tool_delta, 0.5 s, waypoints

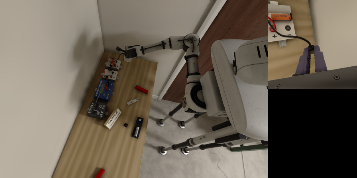R 7 890 764, -18 77 61, 11 -60 79, 11. Base. Camera 1036, 7 89 45, 100 -8 0

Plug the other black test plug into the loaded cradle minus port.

R556495525536547547489 B500499500
